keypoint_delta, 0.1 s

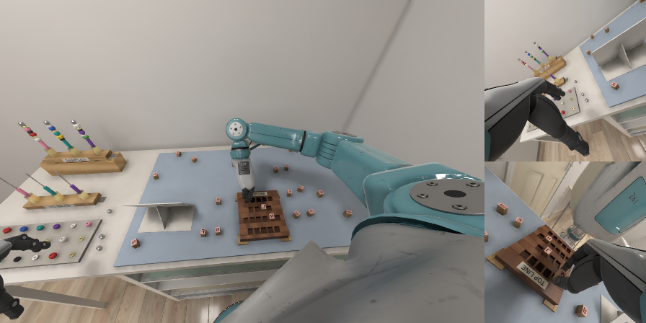R 17 484 324, 1 100 -1, 10 -1 -100, 4, tips 15 35 124, 15 62 125, 7 45 63. L -421 390 73, 0 100 0, 40 0 -92, 96, tips 15 12 123, 21 -106 124, 4 -106 125. Base. Head -35 45. Camera 551, 0 71 71, 100 0 0

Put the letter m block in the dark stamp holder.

R500507500500500496500500505t501515495i502486495m500500500 L500500500 E501500
